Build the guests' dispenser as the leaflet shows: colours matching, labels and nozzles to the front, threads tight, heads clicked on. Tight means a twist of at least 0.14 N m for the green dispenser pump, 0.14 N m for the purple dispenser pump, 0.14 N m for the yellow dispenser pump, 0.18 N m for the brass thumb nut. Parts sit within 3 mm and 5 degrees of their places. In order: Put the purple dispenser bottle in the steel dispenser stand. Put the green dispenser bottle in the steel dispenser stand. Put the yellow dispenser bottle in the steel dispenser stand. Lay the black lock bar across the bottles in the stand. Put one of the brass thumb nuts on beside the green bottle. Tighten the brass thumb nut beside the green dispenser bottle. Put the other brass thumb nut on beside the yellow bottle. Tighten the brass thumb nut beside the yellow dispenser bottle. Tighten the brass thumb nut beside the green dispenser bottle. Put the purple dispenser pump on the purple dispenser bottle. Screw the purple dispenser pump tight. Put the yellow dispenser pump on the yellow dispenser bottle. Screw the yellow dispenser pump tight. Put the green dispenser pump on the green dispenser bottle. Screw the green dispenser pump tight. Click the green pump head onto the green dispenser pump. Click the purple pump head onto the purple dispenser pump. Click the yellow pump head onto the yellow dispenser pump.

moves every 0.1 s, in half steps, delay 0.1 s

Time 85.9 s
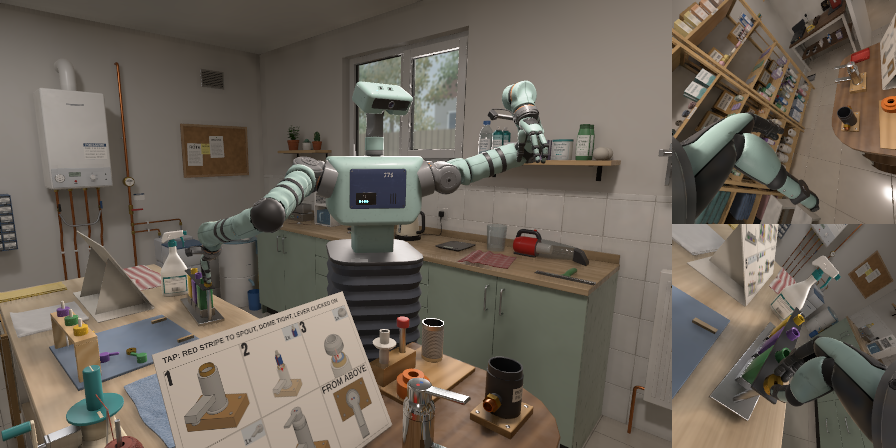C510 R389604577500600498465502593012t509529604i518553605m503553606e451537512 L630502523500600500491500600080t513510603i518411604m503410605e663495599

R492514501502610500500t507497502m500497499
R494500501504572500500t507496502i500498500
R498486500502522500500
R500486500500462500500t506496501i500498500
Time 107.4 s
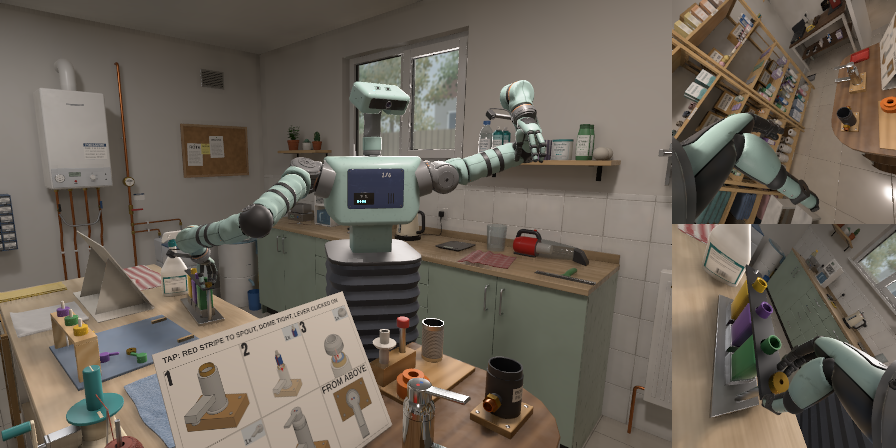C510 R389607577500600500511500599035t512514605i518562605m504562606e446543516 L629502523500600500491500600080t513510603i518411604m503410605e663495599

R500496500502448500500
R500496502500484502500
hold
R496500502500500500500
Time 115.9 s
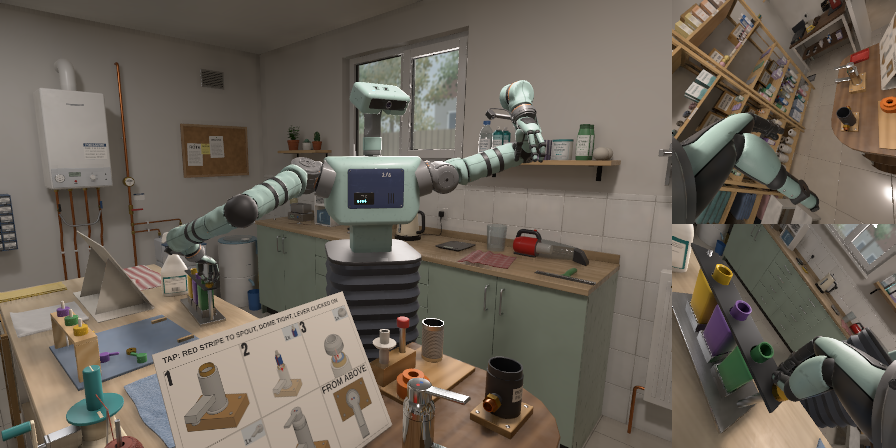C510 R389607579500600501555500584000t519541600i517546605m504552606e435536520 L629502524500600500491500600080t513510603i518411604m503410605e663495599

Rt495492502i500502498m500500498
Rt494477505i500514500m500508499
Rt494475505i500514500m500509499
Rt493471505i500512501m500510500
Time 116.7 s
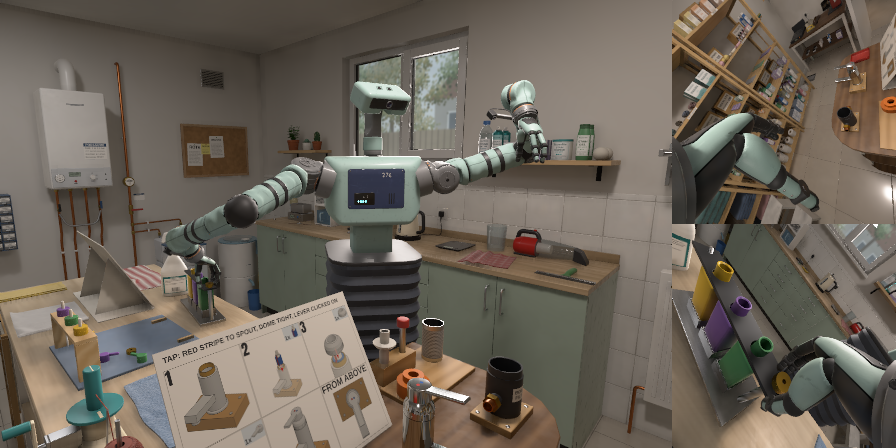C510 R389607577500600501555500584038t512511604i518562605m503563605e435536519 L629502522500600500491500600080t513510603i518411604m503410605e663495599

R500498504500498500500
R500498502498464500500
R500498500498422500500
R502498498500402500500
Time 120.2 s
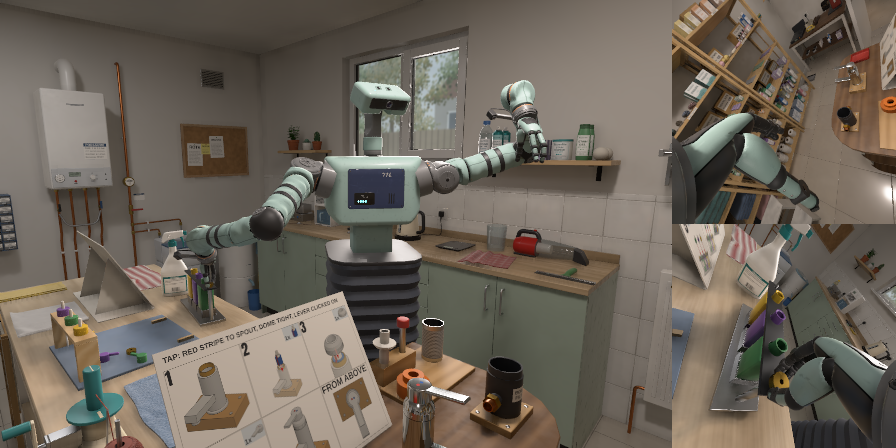C510 R390607576500600500500500600018t509523604i518553605m503555604e453544515 L629502523500600500491500600080t513510603i518411604m503410605e663495599

R502496502500570498500t509530487i499481492m501490496
R506498501500570498500i498483492m500488495
R508496501500554500500i497485493
R510496499500526500500t501526489m500484494
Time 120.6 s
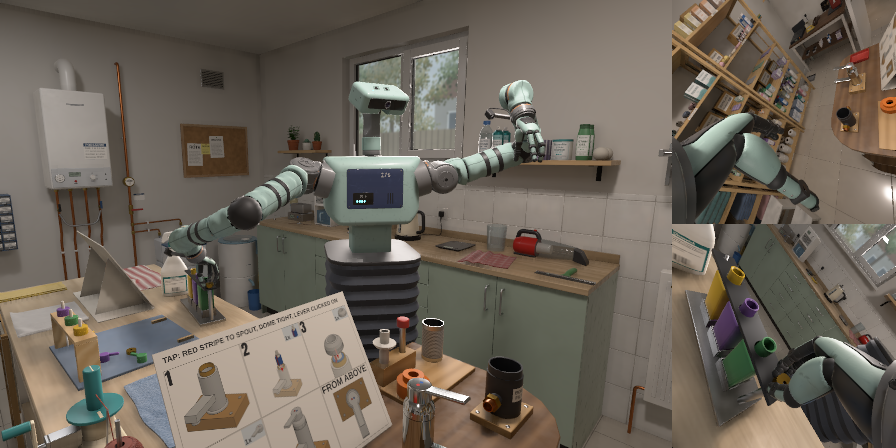C510 R389607577500600501550500587005t518533602i518545603m504556605e438537518 L628501523500600500491500600080t513510603i518411604m503410605e663495599

Ri500489495m501489496
hold
Rt497512494i500487495m500491497
Rt497509496i497488495m500493498
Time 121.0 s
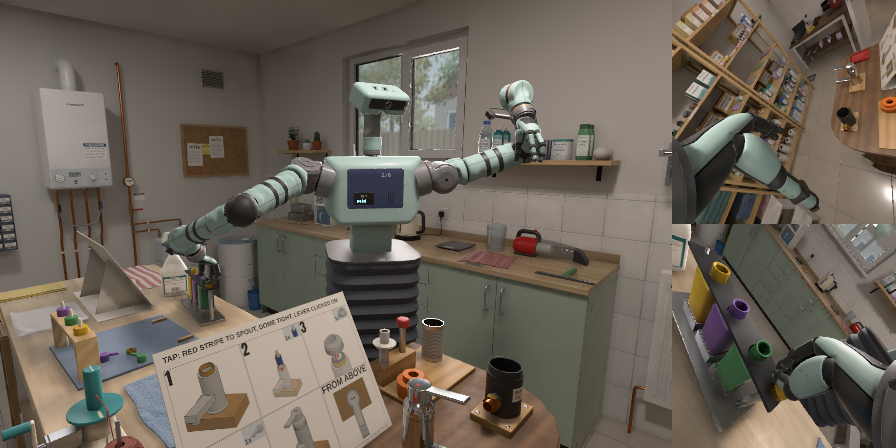C510 R390607578500600501555500583000t521542599i520545604m504552604e436536519 L629502524500600499491501600080t513510603i518411604m503410605e663495599

Rt494495502i497497498m499500499
Rt491479505i499510500m500508500
Rt491474506i500515501m500510501
Rt490471506i500515502m500510501
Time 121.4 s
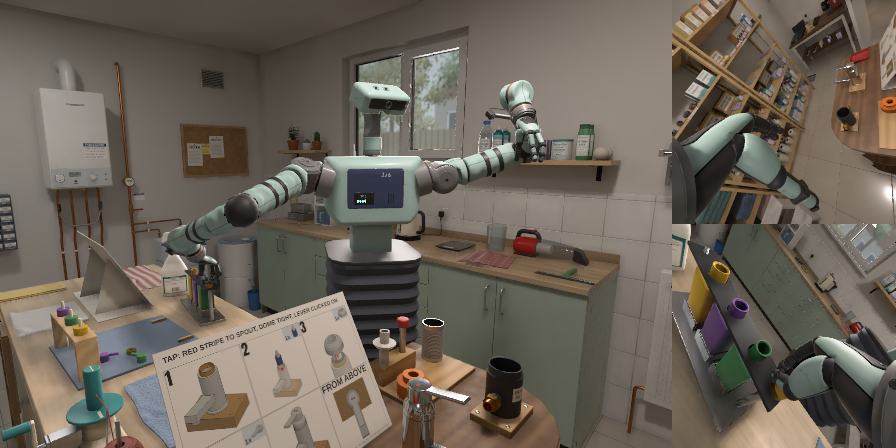C510 R390607578500600501555499583000t521541599i518550604m504556604e435536519 L629502524500600500491500600080t513510603i518411604m503410605e663495599

Rt488468505m500505500
Rt486466504
R500502482t485463503
Rt483462501
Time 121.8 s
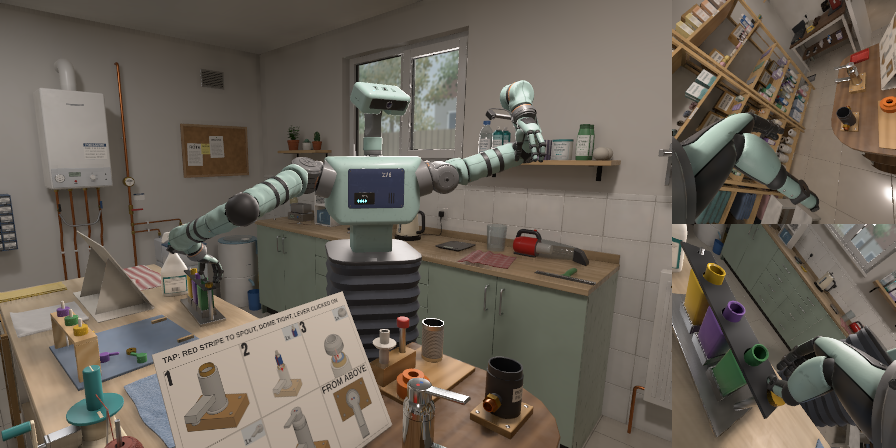C510 R390606579499600501556500583018t521532601i518562606m504563605e435536519 L629502524500600499491501600080t513510603i518411604m503410605e663495599

Rt481461500
Rt480461498
Rt498500500
Rt507517502
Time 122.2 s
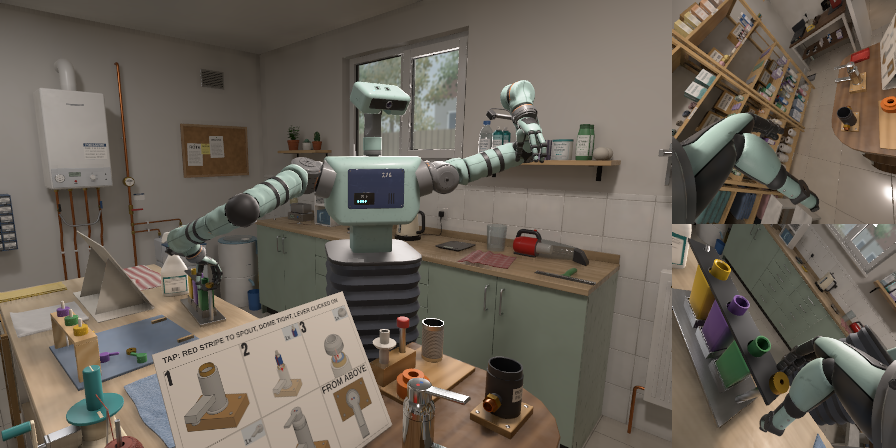C510 R390607576500600501555500583056t503494602i518562606m504563605e436536519 L629502522500600500491500600080t513510603i518411604m503410605e663495599

Rt509521503
Rt506514501
hold
hold
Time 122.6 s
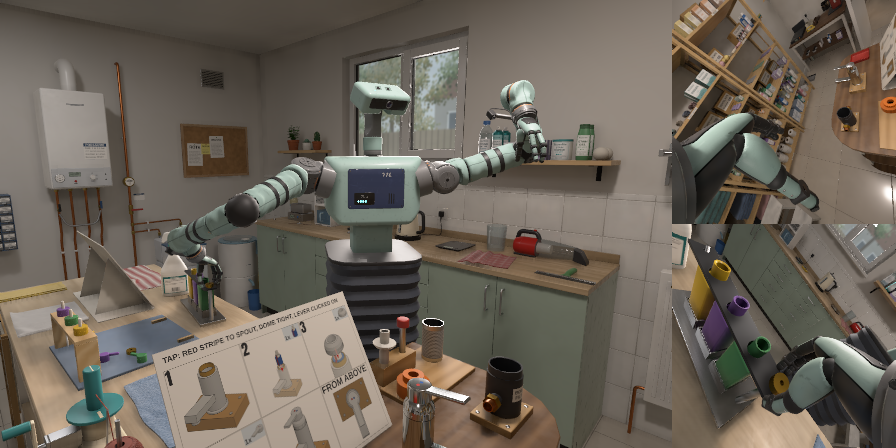C510 R390607577500600500555500583036t512514605i518562606m504563605e436536519 L629502523500600500491500600080t513510603i518411604m503410605e663495599

hold
R500498498500476500500
R500498500498434500500
R500498500498406500500
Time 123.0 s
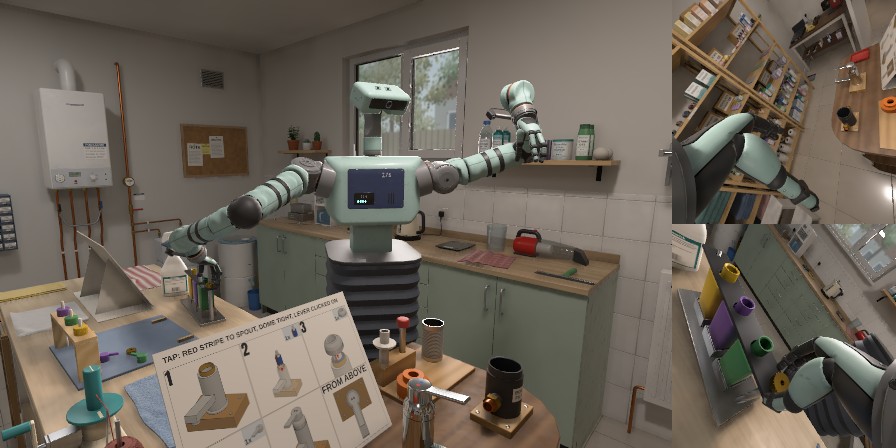C510 R390607576500600500542500591034t512516605i518563606m504563605e438537518 L629502523500600500491500600080t513510603i518411604m503410605e663495599

R500498500500396500500
R500496502502418500500
R498496502502462502500
hold
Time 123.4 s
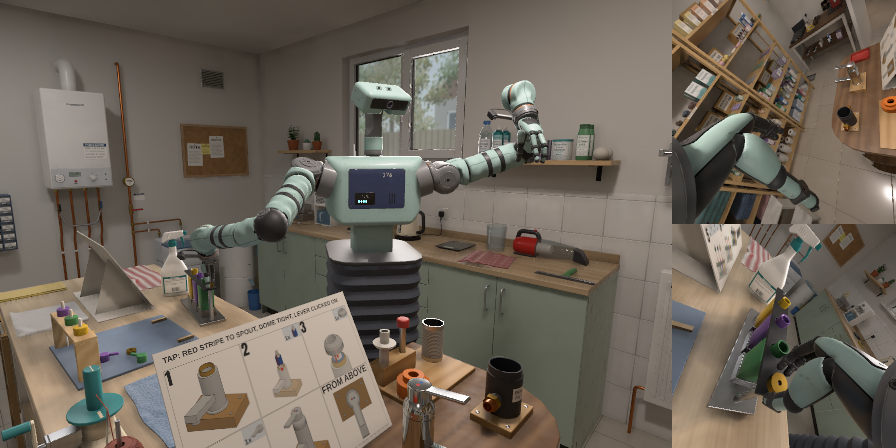C510 R390606576500600500479500598034t512516605i518563606m504563605e455545514 L630502523500600500491500600080t513510603i518411604m503410605e663495599

R496500502500500500500
R498500502
hold
R502498500
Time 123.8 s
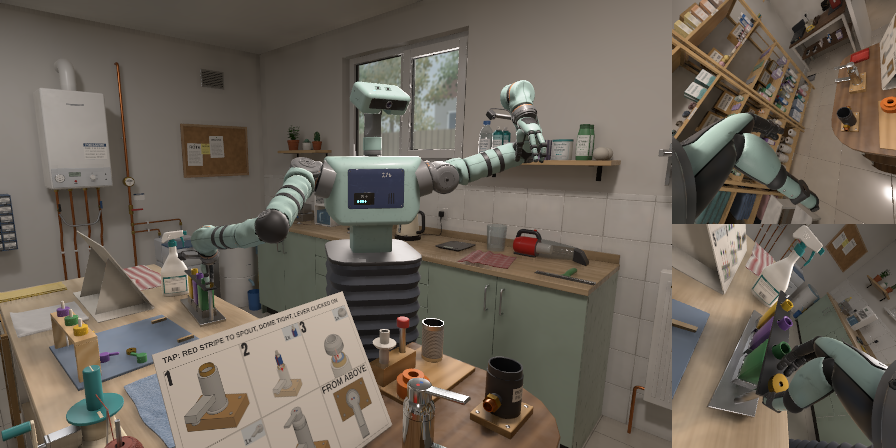C510 R390607576500600500478500598034t512516605i518563606m504563605e457546514 L629502523500600500491500600080t513510603i518411604m503410605e663495599

R504498498
hold
hold
hold
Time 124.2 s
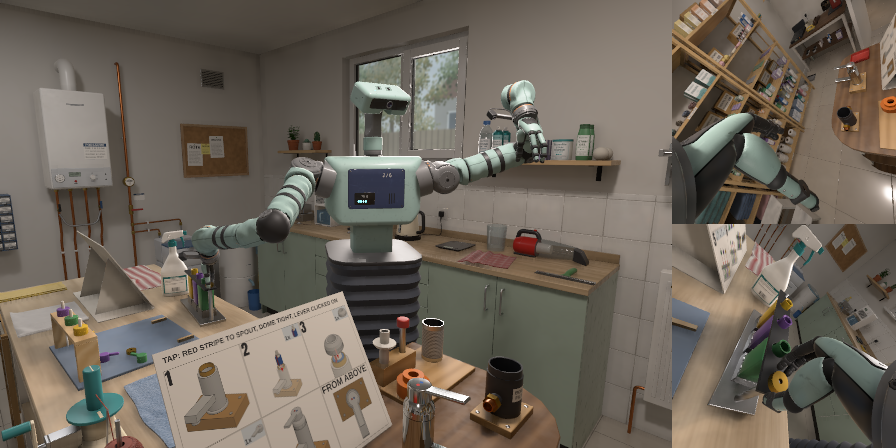C510 R391607576500600500478500598034t512516605i518563606m504563605e457546514 L629502523500600500491500600080t513510603i518411604m503410605e663495599

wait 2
Rt500505500i500494500m500496501
hold
Rt500505500i500493500m500495500
Rt500505500i500493500m500494500
Rt500505500i500493500m500494500
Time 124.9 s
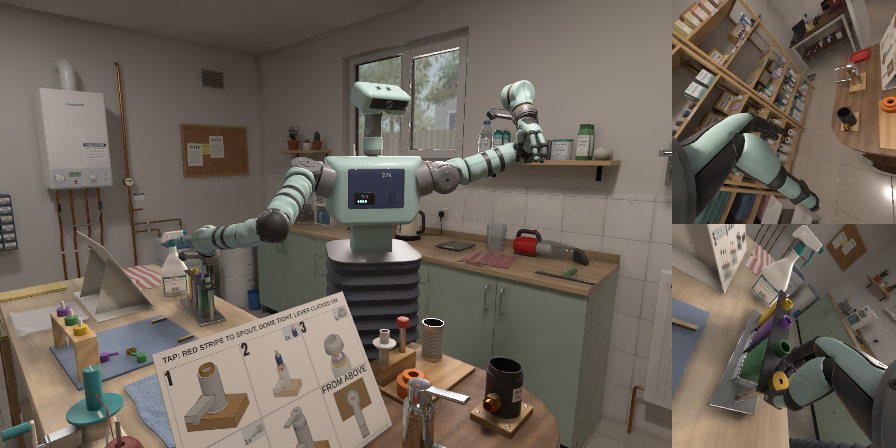C510 R391607576500600500478500598025t513520605i518557606m504559606e457546514 L629502523500600500491500600080t513510603i518411604m503410605e663495599

Rt500503500i500498500m500495500
Rt500502499i500496499m500499499
Rt501514496i499489496m500496498
Rt503525491i499482493m500493496
Rt504531487i498478491m500490496
R500498502500516500500
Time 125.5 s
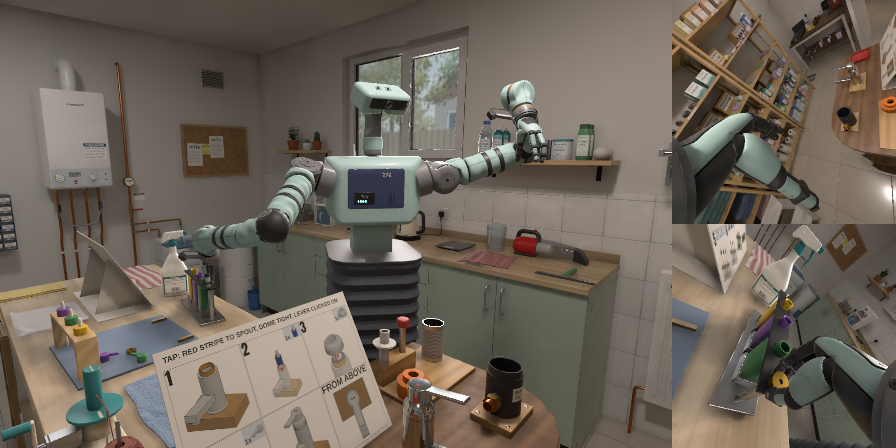C510 R390607576500600500478500598018t513523604i518553606m503555605e457546514 L629502523500600500491500600080t513510603i518411604m503410605e663495599

R500498502500544500500
R502498502500562498500m501490496
R504498502498570498500t507530487i500478491
R506496501498572500500
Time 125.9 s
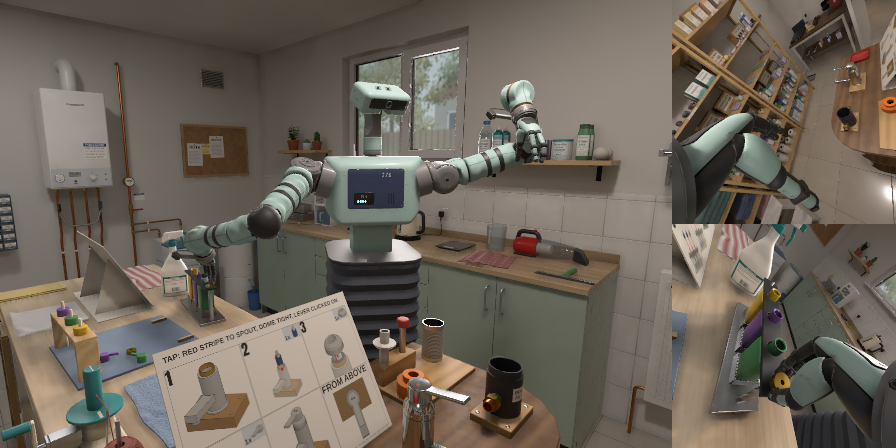C510 R390607576500600500506500600017t509524604i516552606m503555605e450542515 L629502523500600500491500600080t513510603i518411604m503410605e663495599

R508496501500570500500i498483492m500488495
R508496501500554498500i494489494m500486494
R510496499500526498500i496493497m500481493
Rt501520490i500490495m500486495
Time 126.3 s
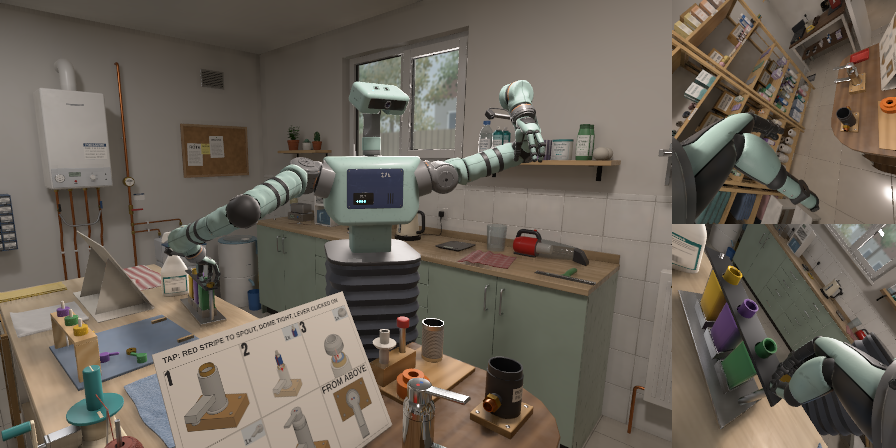C510 R389607577500600500552500585002t515534602i516541602m503557605e436536519 L628502523500600500491500600080t513510603i518411604m503410605e663495599

Ri501489495
R507496491t499516492i500486493m500488495
Rt498508496i499493497m501494498
Rt499500500i501499500m501500500
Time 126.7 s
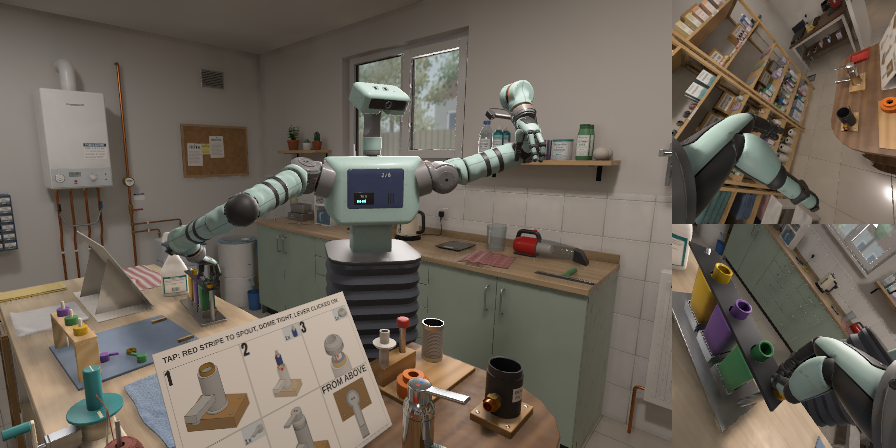C510 R390607577500600501555500584000t518538600i516543603m503554605e436535519 L629502524500600500491500600080t513510603i518411604m503410605e663495599

Rt499499500i501500499m500501500
Rt499498500i500500499m500501500
Rt498498500i500501499m500501499
Rt498497500i500501499m500501499
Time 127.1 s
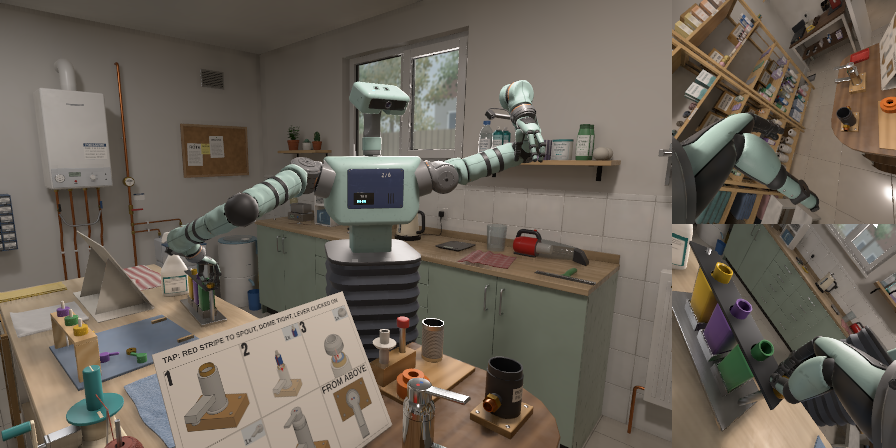C510 R390607577500600500555500584002t519537600i517546604m504557606e436535519 L629502523500600500491500600080t513510603i518411604m503410605e663495599

Rt496486503i500513501m500508499
Rt493479504i500518502m499510500
Rt492476504i500520502
Ri500509500m500501500
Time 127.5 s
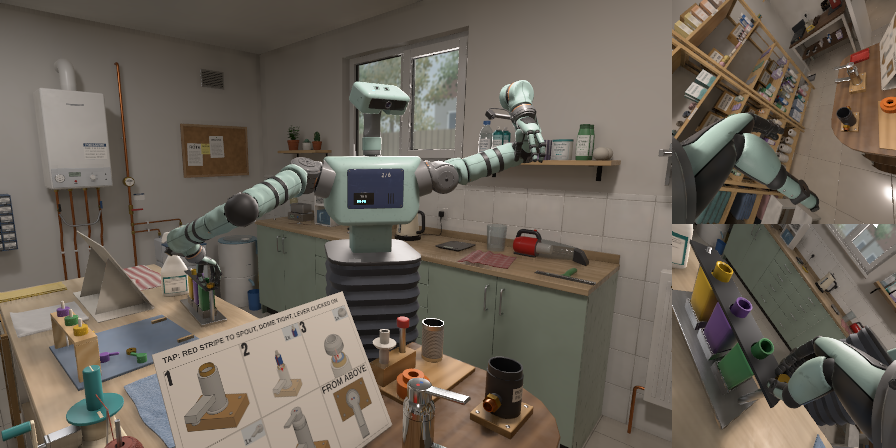C510 R390607576500600500555500584021t517526603i517556605m504563605e436535519 L629502523500600500491500600080t513510603i518411604m503410605e663495599

Rt499496500i500501500m500496500
Rt501503500i500497500
R498498502498476500500t501504500
R498498502498434500500
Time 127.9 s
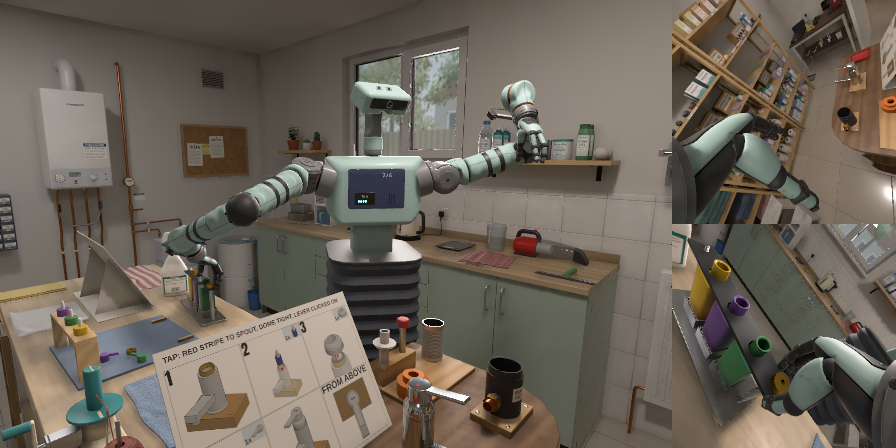C510 R391607576500600500555500584037t512514604i517564605m503563605e436535519 L629502523500600500491500600080t513510603i518411604m503410605e663495599

R500498500500406500500
R502498498500398502500
R502496500502420502500
R500496502502462500500
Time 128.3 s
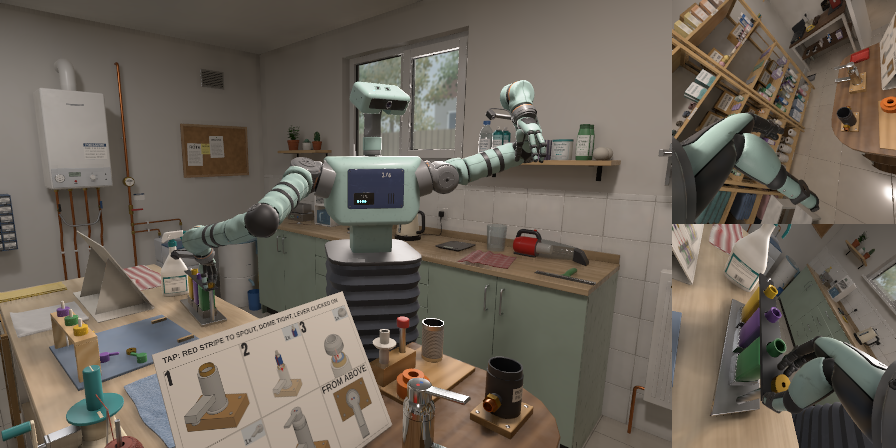C510 R391607576500600499488501599034t513516604i517563605m503562605e456545514 L629502523500600500491500600080t513510603i518411604m503410605e663495599

R498498502500490500500
hold
R496500502500500500500
R500500502
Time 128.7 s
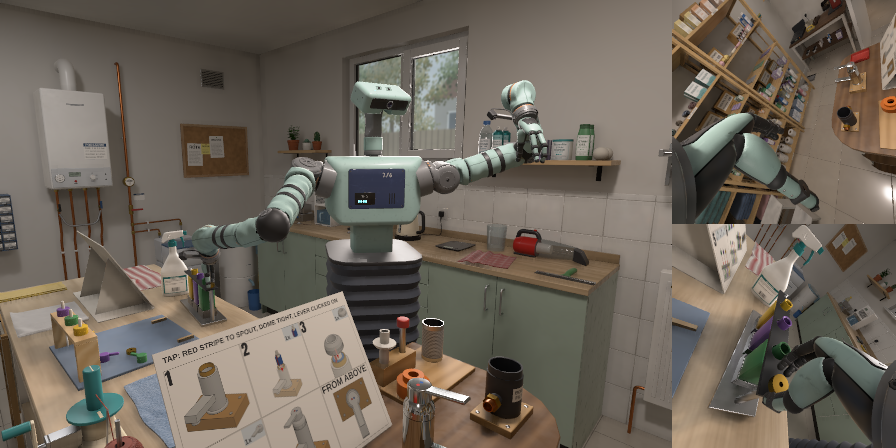C510 R391607576500600500478500598034t513516604i517563605m503562605e457545514 L629502523500600500491500600080t513510603i518411604m503410605e663495599

R506498499
R506498499
hold
hold
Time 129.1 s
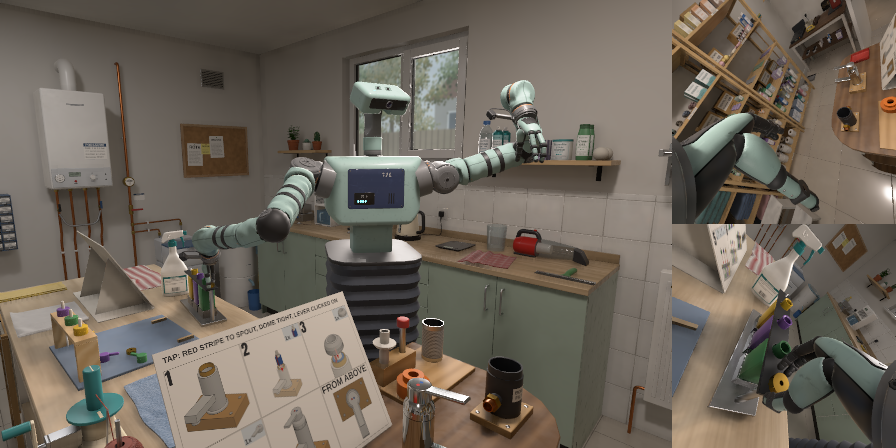C510 R391607575500600500478500598034t513516604i517563605m503562605e457545514 L629502523500600500491500600080t513510603i518411604m503410605e663495599

hold
hold
hold
Rt500504500i500496500m500495500
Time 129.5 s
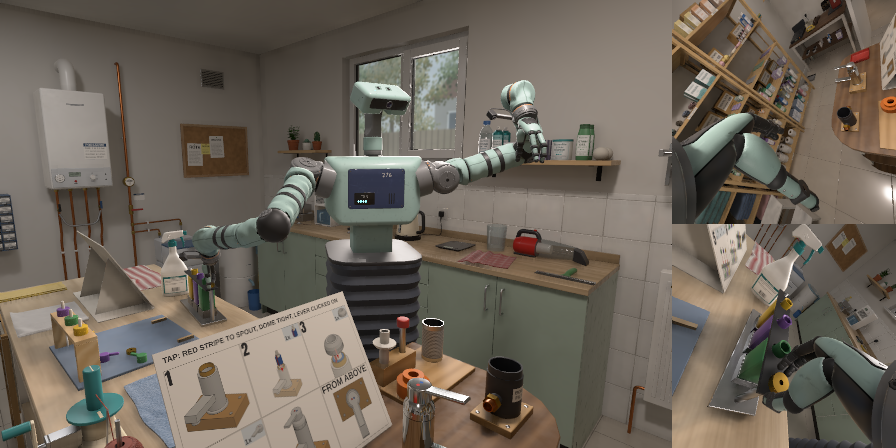C510 R391607576500600500478500598034t513516604i517563605m503562605e457545514 L629502523500600500491500600080t513510603i518411604m503410605e663495599

hold
Rt500504500i500496500m500495500
Rt500504500i500496500m500495500
Rt500504500i500496500m500495500
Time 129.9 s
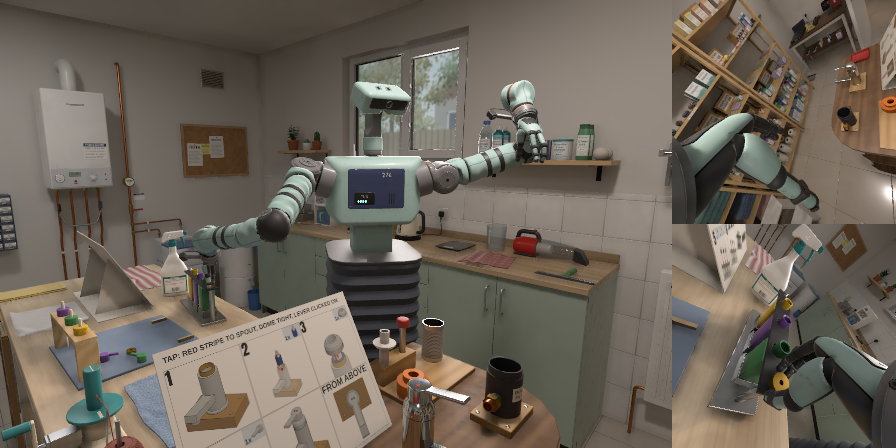C510 R391607575500600500478500598026t513519605i517559605m503557605e457545514 L629502523500600500491500600080t513510603i518411604m503410605e663495599

Rt500505500i500496500m500495500
Rt500499500i500496500m501500500
Ri500496500
Ri500495500m500500499
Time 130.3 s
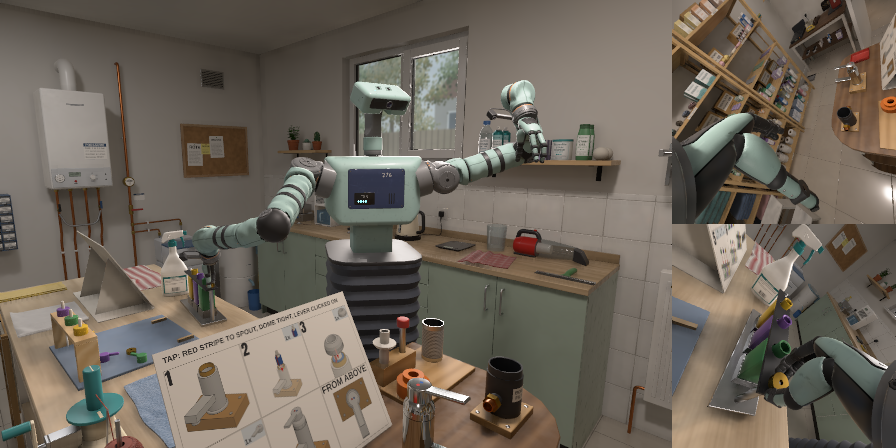C510 R391607576500600500478500598022t513520605i517554605m504555606e457545514 L629502523500600500491500600080t513510603i518411604m503410605e663495599

Rt500509498i500497499m500496499
Rt502520494i500490496m500493497
Rt503529490i499485493m500490496
R500498500500516500500t502523492i499488495m500492497
R500498502500544500500t502522493
R500498504500564500500t503522492i500486495m501491497
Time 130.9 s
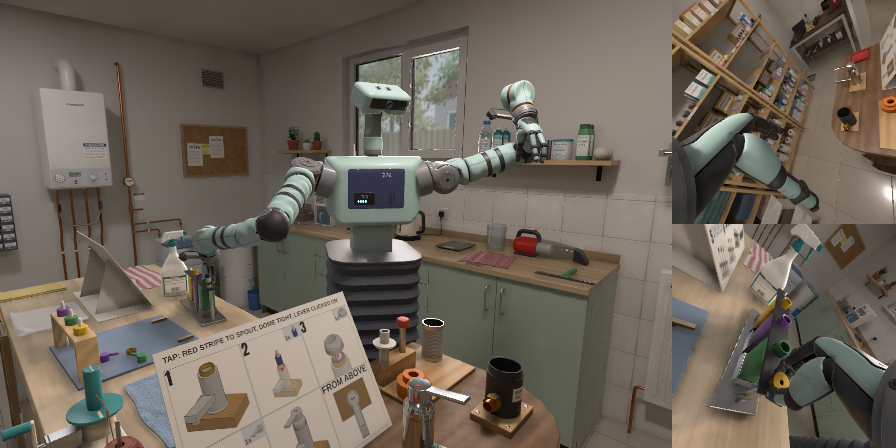C510 R391607575500600500483500599018t512523604i517553605m503554605e456545514 L629502523500600500491500600080t513510603i518411604m503410605e663495599

R502498504500570498500t502524491i500485494m501489496
R504498502500570498500t503527489i499485494m501488495
R506498501500570500500t505528488m500487494
R508496499498554500500t504528488i499487494m500484494
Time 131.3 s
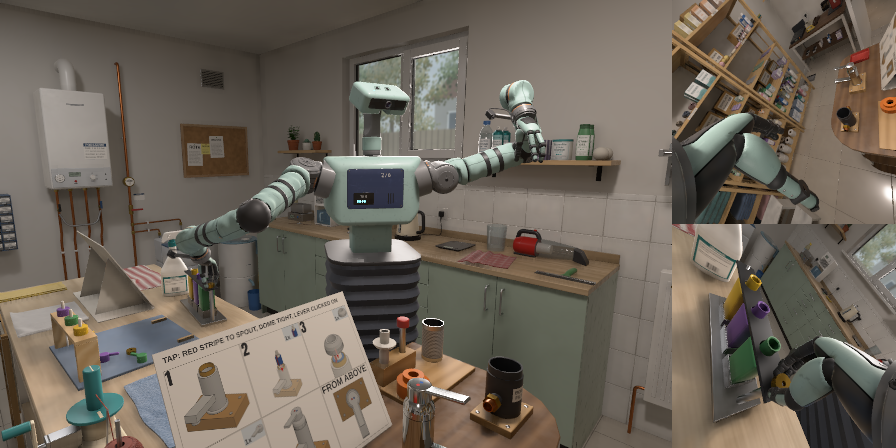C510 R390607576500600500533500594014t512525604i518549604m504556605e443538516 L629502523500600500491500600080t513510603i518411604m503410605e663495599

R510496495498526500500t499522490i500488495m500483493
Rt498513494i500490496m500488496
Rm499488496
Rt497513494i498488495
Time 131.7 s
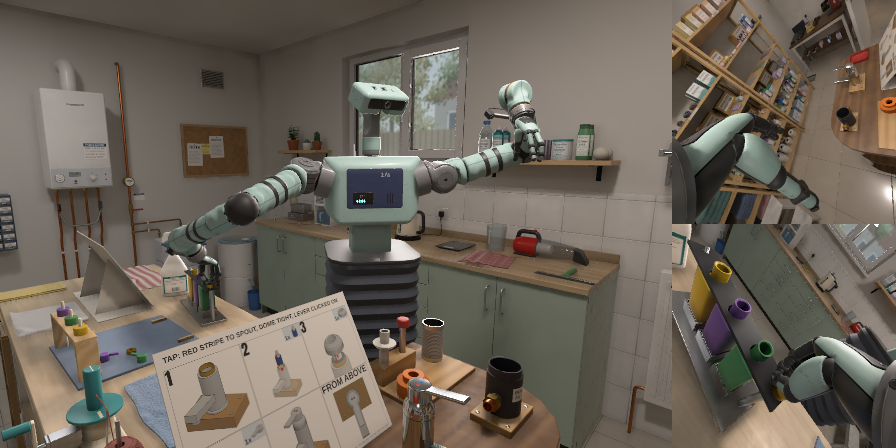C510 R390607577500600500555500584000t520541599i519545603m505552605e436535518 L629501524500600499491501600080t513510603i518411604m503410605e663495599

Rt497509496i497490495m499489496
Rt494496502i498499499m499497498
Rt493480505i499510501m499506499
Rt492475505i500515501m499509499
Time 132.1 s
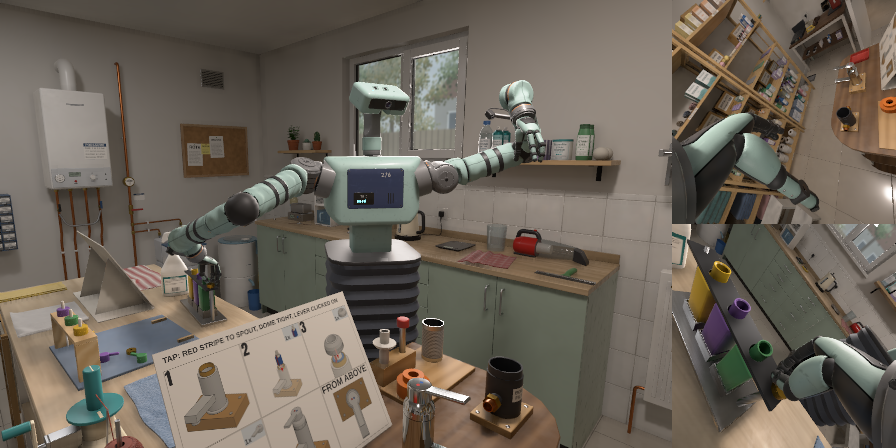C510 R390607577500600500555500584000t520541599i517547604m504553606e436535519 L629502524500600500491500600080t513510603i518411604m503410605e663495599

Rt491472505i500513501m500510500
Rt488469504m500506500
Rt488477501m500502500
Rt497494500
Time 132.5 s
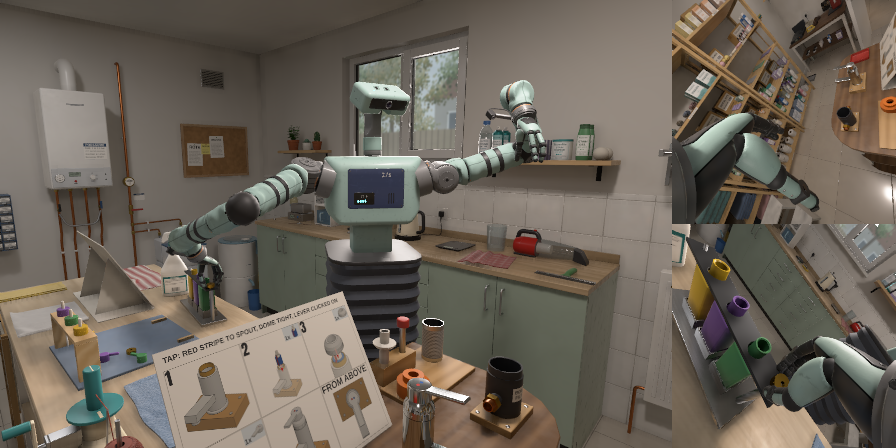C510 R391607576500600500555500584033t514517604i518561605m503563605e436535518 L629502523500600500491500600080t513510603i518411604m503410605e663495599

R500498504500476500500t501504500e527526493
R498498504500434500500t503508500e574552481
R500498502500406500500
R502498500500398500500
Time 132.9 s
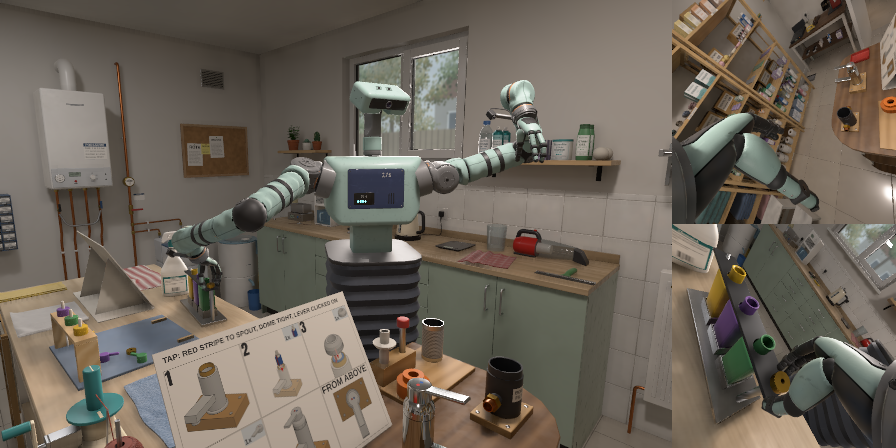C510 R391607575500600500534500594037t511513604i517562605m503563605e444540516 L629502523500600500491500600080t513510603i518411604m503410605e663495599

R500498500500420500500
R498498502500462502500
R498498502500490502500
hold
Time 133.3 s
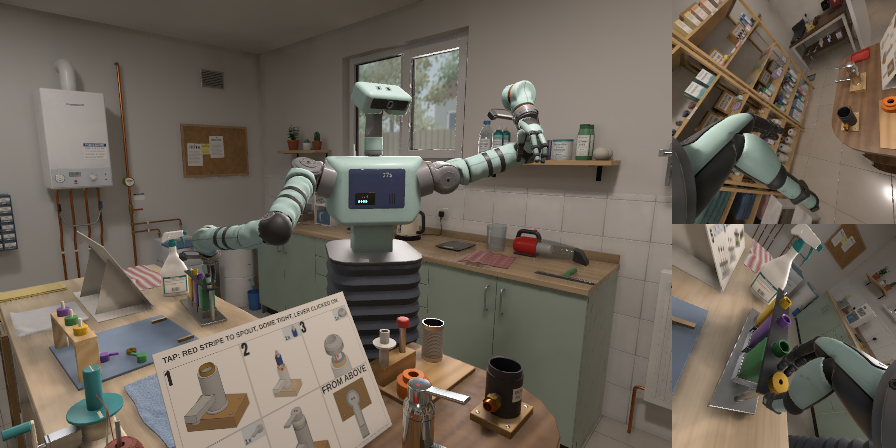C510 R392607575500600500479500598035t512515604i518562605m503563605e458548515 L630502523500600500491500600080t513510603i518411604m503410605e663495599

hold
hold
R500498500500458500500e533528509
R500498500500418498500
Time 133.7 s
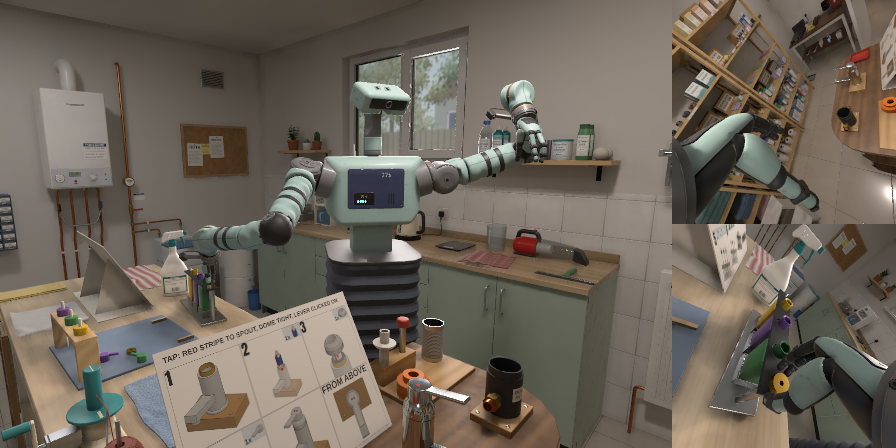C510 R391607575500600500478500598035t512516604i518562605m503563605e459548515 L629502523500600500491500600080t513510603i518411604m503410605e663495599

R502498502500404500500e562570536
R502498502498402500500
R500498502498402500500
R496500502498402502500e517580571
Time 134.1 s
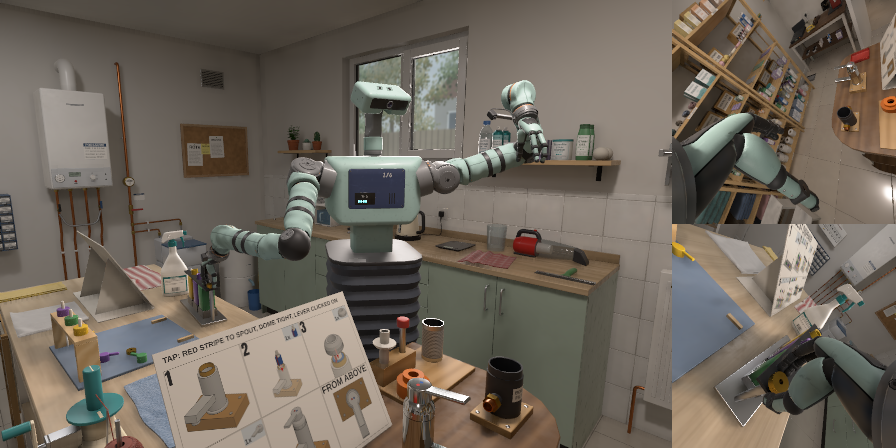C510 R392607575501600500422500562034t512516604i518562605m503563605e471562522 L630502523500600500491500600080t513510603i518411604m503410605e663495599

R496500502498402500500
R498498502498400500500
R500498502498400500500
R500498502498400500500
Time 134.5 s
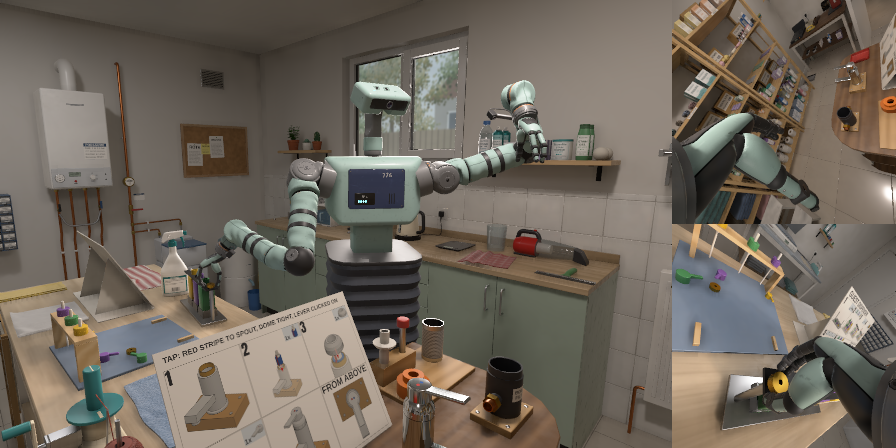C510 R392607575500600501400500492034t512516604i518562605m503563605e471577537 L630502523500600500491500600080t513510603i518411604m503410605e663495599

R498498504498402500500
R498498504498410500500e426512545
R496498504498444498500e455508533
R498498504500480498500
